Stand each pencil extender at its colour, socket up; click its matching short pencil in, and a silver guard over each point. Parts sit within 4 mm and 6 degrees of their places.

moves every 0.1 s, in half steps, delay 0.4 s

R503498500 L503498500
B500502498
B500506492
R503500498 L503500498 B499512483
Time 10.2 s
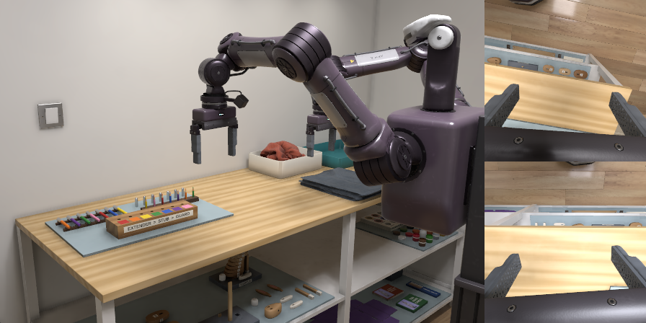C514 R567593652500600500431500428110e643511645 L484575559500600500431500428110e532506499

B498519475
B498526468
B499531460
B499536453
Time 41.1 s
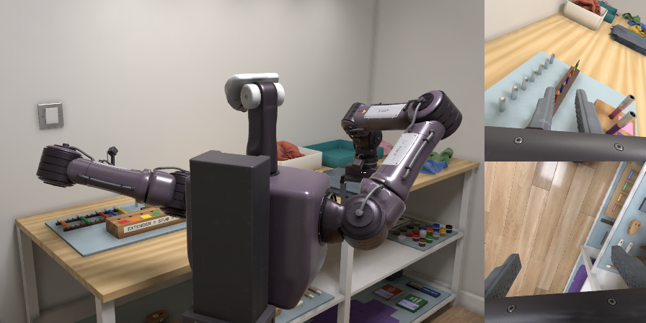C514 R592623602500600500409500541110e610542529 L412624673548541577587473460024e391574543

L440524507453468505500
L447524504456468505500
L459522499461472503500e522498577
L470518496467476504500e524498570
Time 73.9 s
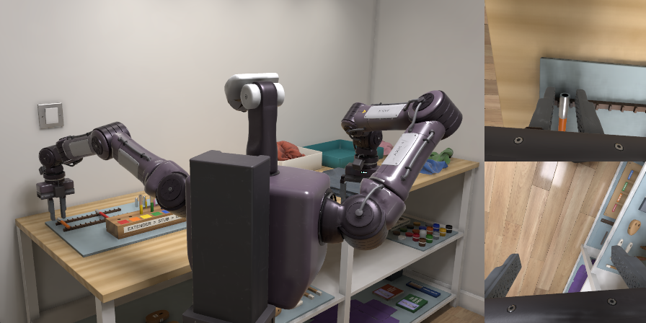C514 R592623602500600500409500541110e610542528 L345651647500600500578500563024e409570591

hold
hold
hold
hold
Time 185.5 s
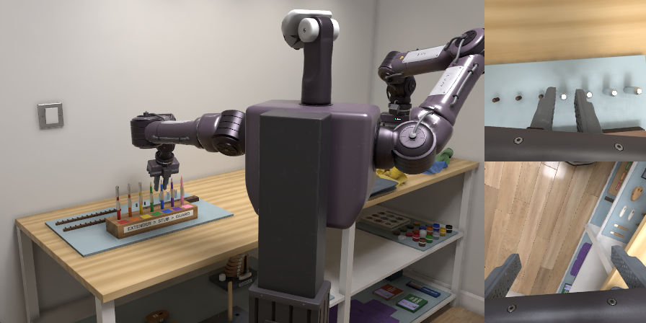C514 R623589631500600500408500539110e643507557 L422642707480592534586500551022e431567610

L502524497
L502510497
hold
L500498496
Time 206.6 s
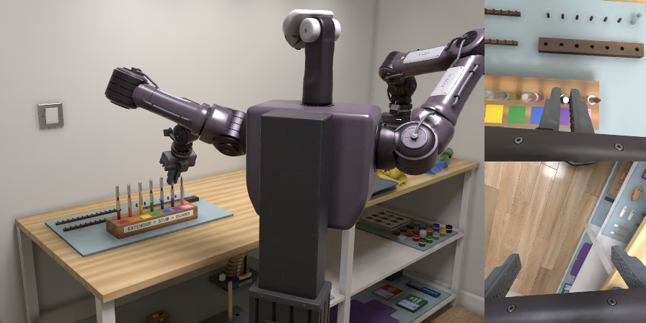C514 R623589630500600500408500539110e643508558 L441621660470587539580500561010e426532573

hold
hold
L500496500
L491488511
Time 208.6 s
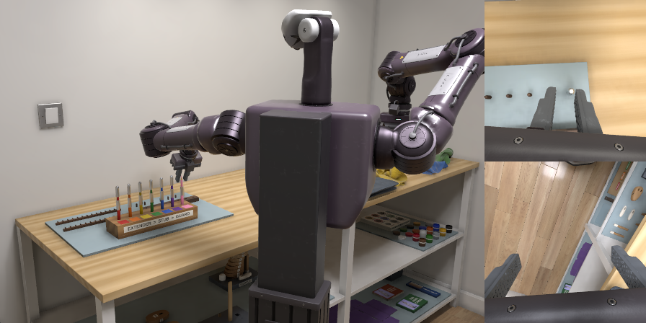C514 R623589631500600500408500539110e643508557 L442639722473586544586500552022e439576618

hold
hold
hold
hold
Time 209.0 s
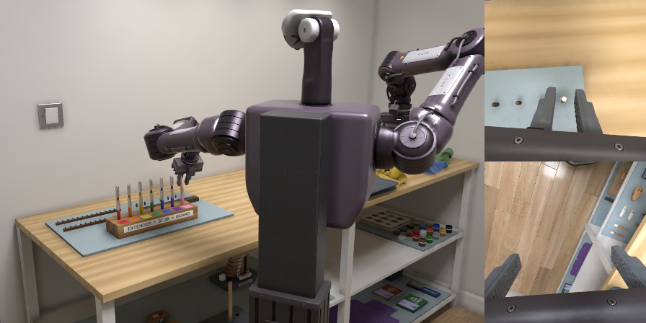C514 R623589631500600500408500539110e643507557 L442641723473585545586500551022e440577619

L501496498
hold
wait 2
L500508496
L500520496
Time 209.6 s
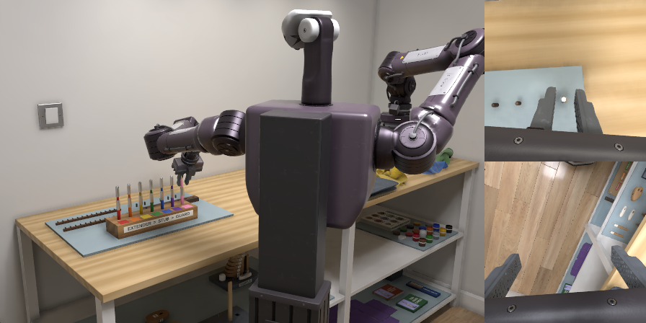C514 R623589631500600500408500539110e643508557 L442641723473585545586500551022e440577619

L499530497
L501534498
L502530497
L500522496
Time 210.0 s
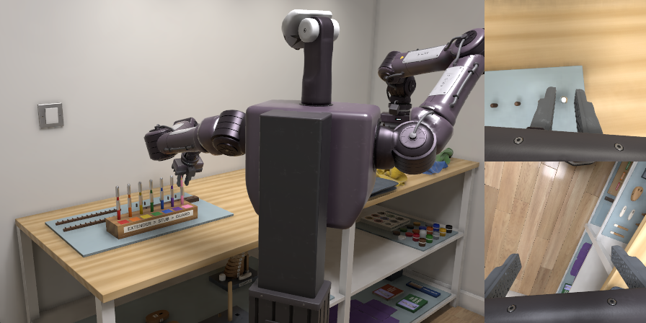C514 R623589631500600500408500539110e643508557 L442643723473585545586500551022e440578619

L500510496
L500502496
hold
L500498496500500500478
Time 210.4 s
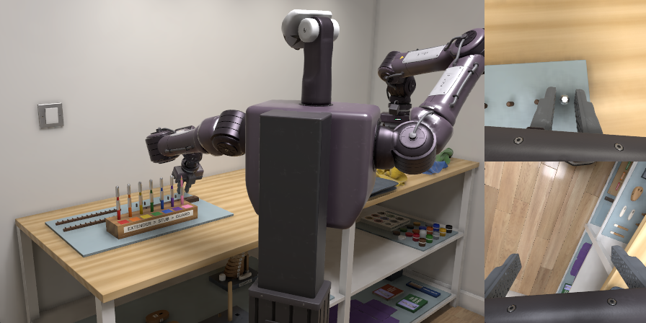C514 R623589631500600500408500539110e643508557 L442650723473585545586500551022e441580619

hold
L501496498
hold
hold
hold
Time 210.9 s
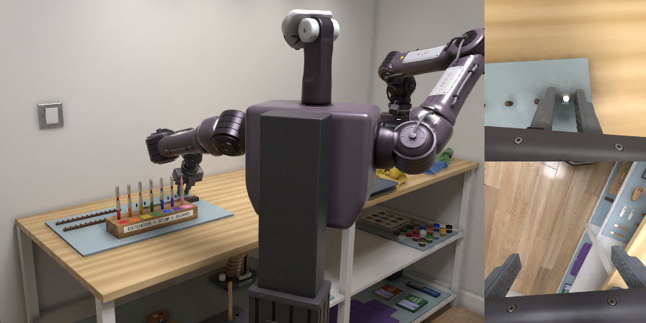C514 R623589631500600500408500539110e643508557 L442651723473585545586500551022e441580619

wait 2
L502478497
L500452496
L500420488
L502396478
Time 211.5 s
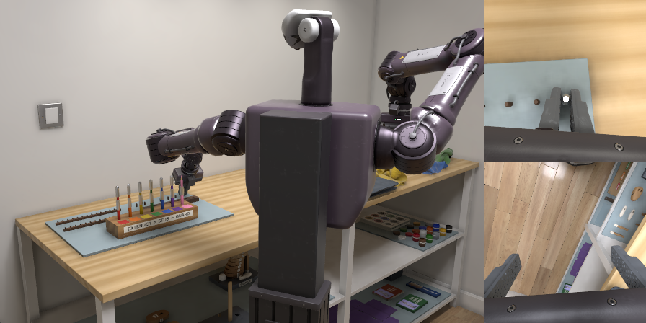C514 R623589631500600500408500539110e643508557 L442651723473585545586500551010e441580619

L502396450500498500500
L504410425
L503428403500498500500
L503442392498496499500
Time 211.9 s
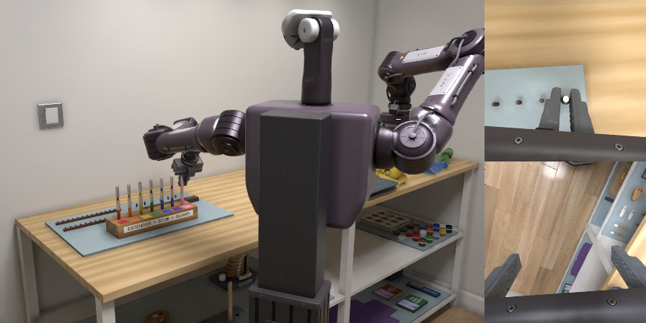C514 R623589631500600500408500539110e643508557 L442635721473585545586500551010e438575617

L506450387498496499500
L507454385
L509458386498496499500
L510462391e499418422
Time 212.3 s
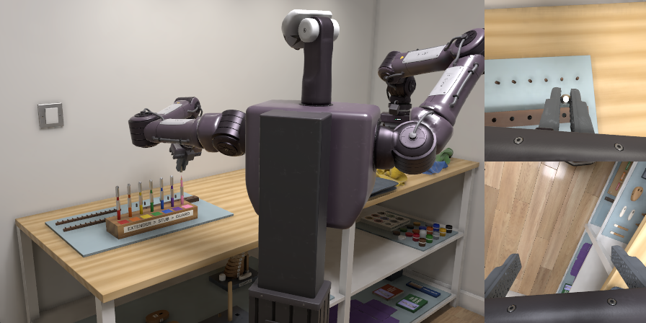C514 R623589631500600500408500539110e643508557 L442619702472585545585500553010e428560605

L515478406
L518494424
L518510452500498500500
L514520473
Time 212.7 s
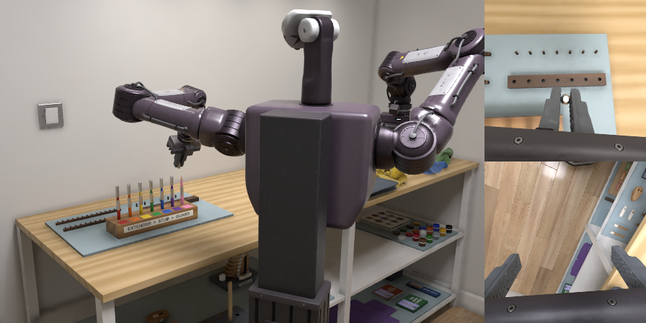C514 R623589631500600500408500539110e643508558 L444610678471585544584500555010e425539586

L508514486
L504504493
hold
hold
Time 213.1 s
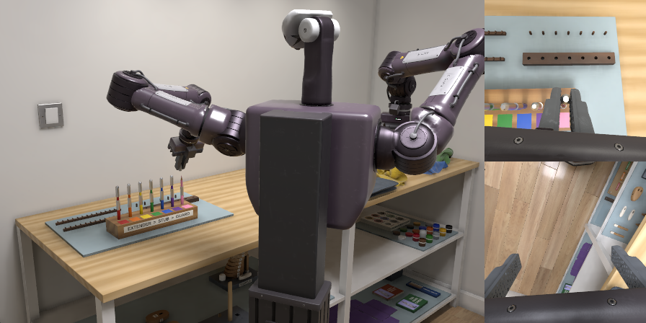C514 R623589631500600500408500539110e643508558 L447611667470585544583500556010e426534579

L502502497
L501508498
L501516498
L499522497
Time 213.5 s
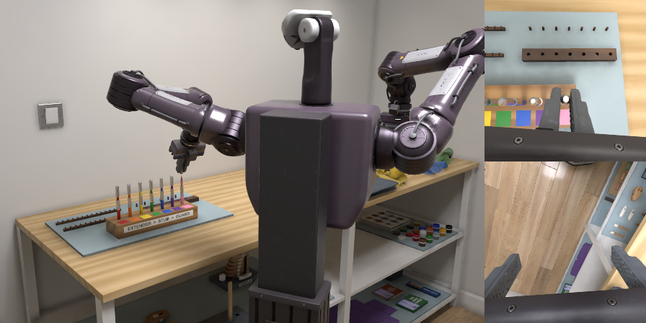C514 R623589631500600500408500539110e643508558 L448612666471585544583500556010e426534579

L500526496
L502526497
L500522496
L501516498
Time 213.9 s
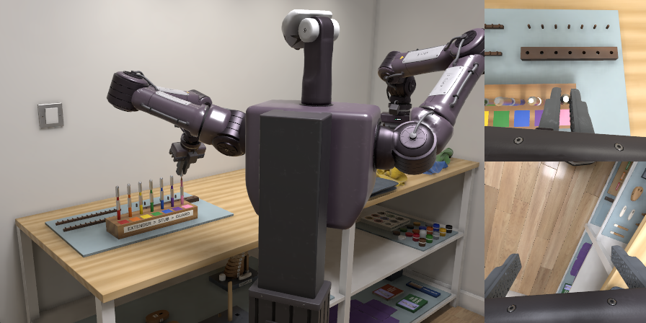C514 R623589631500600500408500539110e643508558 L448616666471585544583500556010e426534580

L501514498
L501516494
L500518496
hold
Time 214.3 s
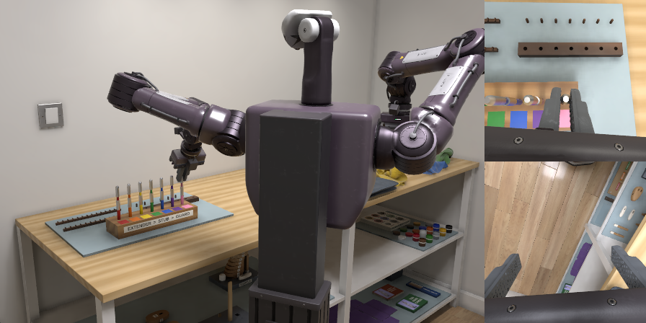C514 R623589631500600500408500539110e643508558 L448620667470585544583500556010e426535581

hold
L499508497
L500500496495502497514
L499498497
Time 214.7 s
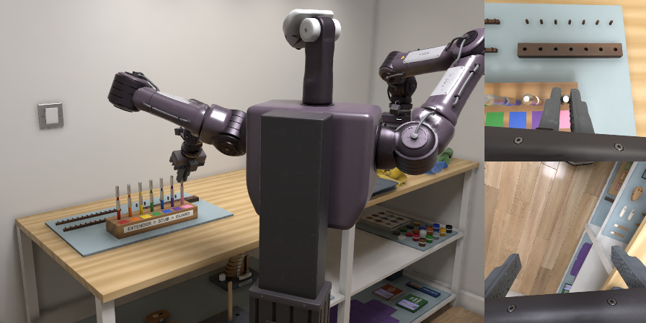C514 R623589630500600500408500539110e643508558 L448620666470584545583500556010e426535581

hold
hold
hold
hold
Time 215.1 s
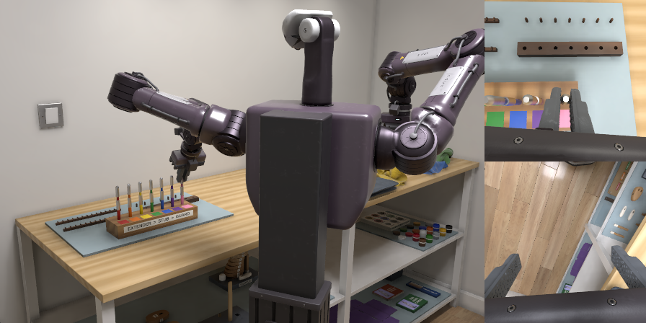C514 R623589631500600500408500539110e643508558 L448620666471585544583500555010e426535581

L501494498
L501476498
L502452497502500501536
L509420494e507478488
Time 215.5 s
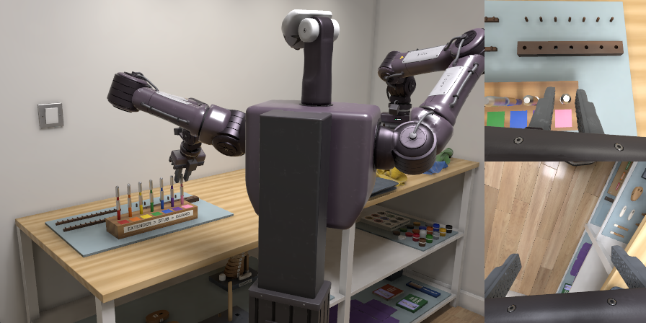C514 R623589631500600500408500539110e643508558 L448621666471585544584500555024e426535581

L518394494500498500500e523442489
L532386494e544410489
L548396494e551412494
L545422495e536446499
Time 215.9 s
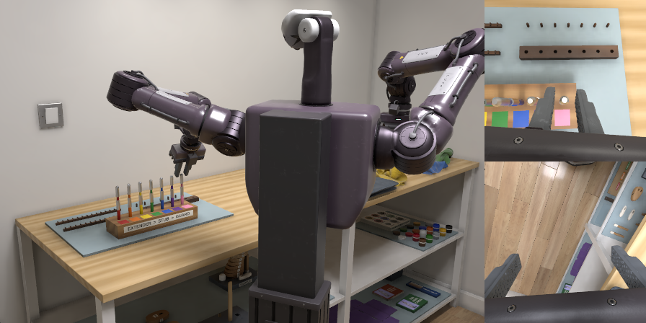C514 R623589631500600500408500539110e643508558 L448613666471585544584500555024e426534579

L529448494
L511474497
L501492498
L499498497
